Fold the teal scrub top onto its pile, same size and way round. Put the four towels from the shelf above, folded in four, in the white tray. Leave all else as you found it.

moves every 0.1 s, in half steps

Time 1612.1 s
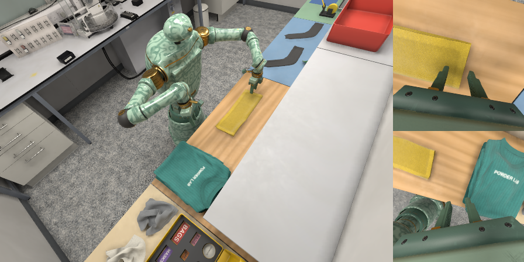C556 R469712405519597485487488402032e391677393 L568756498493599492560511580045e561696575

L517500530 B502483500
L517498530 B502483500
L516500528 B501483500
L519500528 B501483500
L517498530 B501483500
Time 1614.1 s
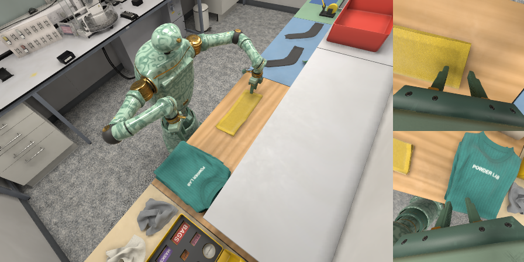C556 R456712384519597485487488402032e378677372 L568756498494599491559511580045e544695570

hold
L498502501
L497520500
L499538498
L499538498
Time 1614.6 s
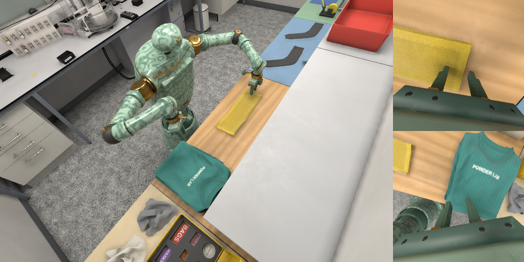C556 R456712384519597485487488402032e378677372 L568760498493599492559511580045e544697569

L498528501
L498514501
hold
L498504501
hold
L498504501502500499460
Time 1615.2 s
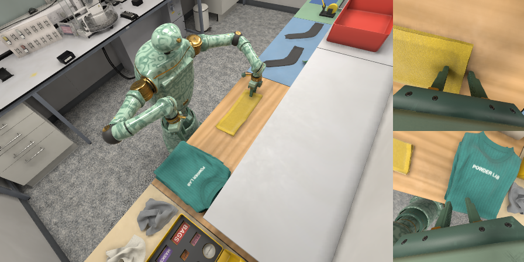C556 R456712384519597485487488402032e378677372 L568764498494599491559511580045e544698569

L498504501502500499460
L500504503502500499465
hold
hold
hold
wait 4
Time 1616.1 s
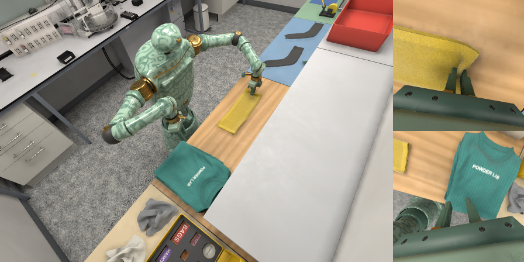C556 R455712384519597486487488402032e378677372 L567763497494599491560511580010e544698569

L495478496497500502500
L489450486492500506500
L481434474
L476434471498500504500
L474438465
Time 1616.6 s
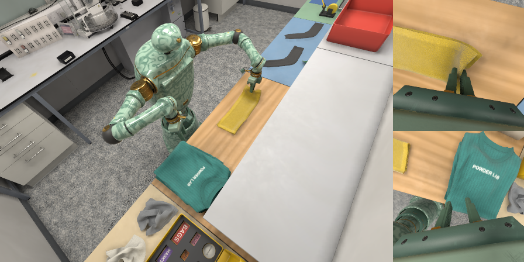C556 R456712384519597485487488402032e378677372 L564752493491599487559516579009e545694569

L474444462502500499500
L470448460505500496500
L468452457506500495500
L465458453508500494500
L464466452510500493500
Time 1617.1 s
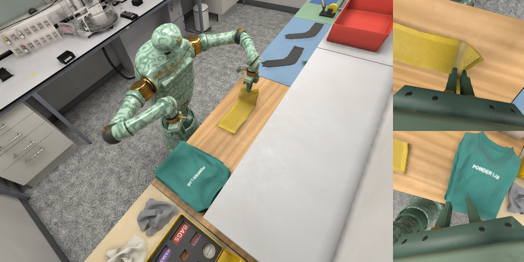C556 R456712384519597485487488402032e378677372 L556738482494599491559511580009e548688558

L463470450511500492500
L460474450511500492500e507466435
L458482447511500492500e502466426
L459490445511502492500
L459498445510502490500
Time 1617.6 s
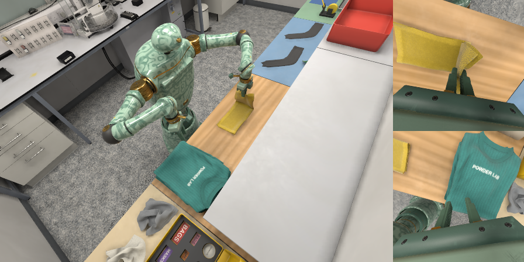C556 R456712384519597485487488402032e378677372 L544733467502600503560496580009e549680540

L458504447512500489500
L458510447513500490500
L461516447513500490500
L461520447512500489500
L460524450512500489500
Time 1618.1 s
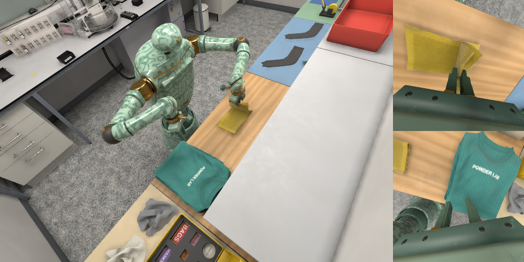C556 R456712384519597485487488402032e378677372 L533737453512598515559481579008e544677517

L461528451513500490500
L463534453511500492500
L464538455510500490500
L465538456510502490500
L466540458511502492500
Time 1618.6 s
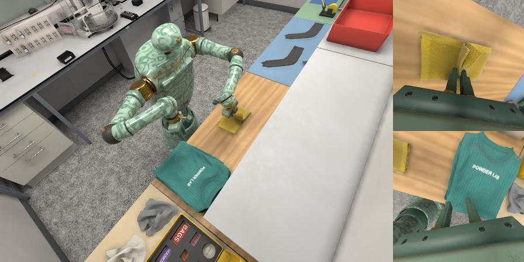C556 R456712384519597485487488402032e378677372 L525746442519595525557469576008e533681497

L466544458510500493500
L467546459508500491500
L470544463507500492500
L480526477
L492510493502500499500
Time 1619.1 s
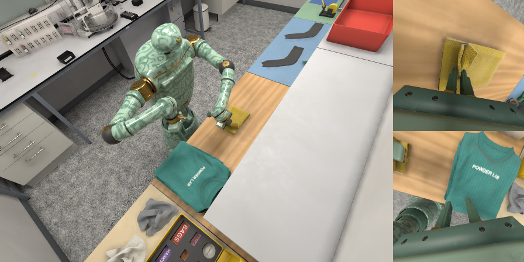C556 R456712383519597486487488402032e378677372 L517757432524591532555459573008e520689483

hold
hold
L500498500
hold
L500498500500500500529
hold
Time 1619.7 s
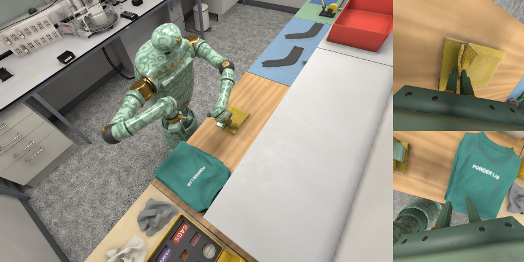C556 R456712384519597486487488402032e378677372 L517757432524591533555459573018e519689482

hold
hold
hold
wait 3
L494504495489500508500
L486506485478500517500
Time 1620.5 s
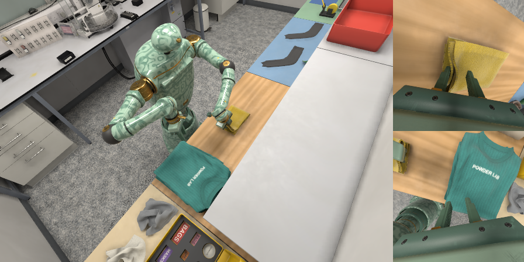C556 R456712383519597486487488402032e378677372 L517757431521594528556465575037e520690483

L483506478474500519500
L478506471474500519500
L471504464478500517500
L467500459481500514500
L473486468483500510500
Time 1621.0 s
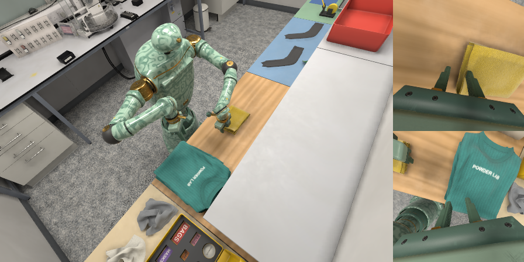C556 R456712384519597486487488402032e378677372 L510758422506599508560490579037e524694487

L484472479488500507500
L494458492492500506500
L499454498495500504500
L501468502497500502500
L500488503
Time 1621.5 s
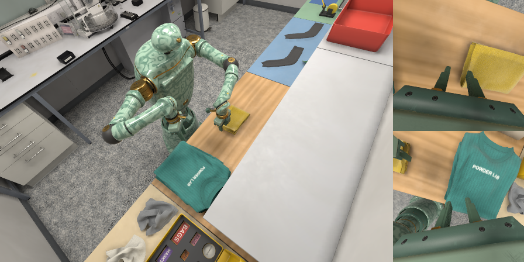C556 R456712384519597486487488402032e378677372 L509749420502600502560497580037e526690489

hold
hold
L523504530498500501532
L544512559
L555516574497500502500e559506576
